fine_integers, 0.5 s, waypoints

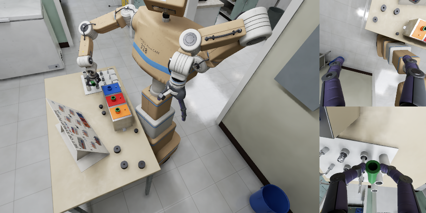R 301 -425 96, -6 -34 -94, 98 -20 1, 25, tips 0 -21 145, 0 21 146. L 287 332 517, 0 0 -100, 0 -100 0, 126, tips 0 75 146, 0 -74 147. Base. Camera 688 586 1093, -49 -39 -78, -71 70 10
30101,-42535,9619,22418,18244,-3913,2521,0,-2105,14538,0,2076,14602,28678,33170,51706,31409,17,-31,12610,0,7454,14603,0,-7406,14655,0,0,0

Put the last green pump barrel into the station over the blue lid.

28365,-36639,19394,22706,23637,2244,1098,0,-261,13848,0,-702,13412,28666,33128,51726,31417,16,-23,12610,0,7454,14603,0,-7406,14655,-3,-15,-4
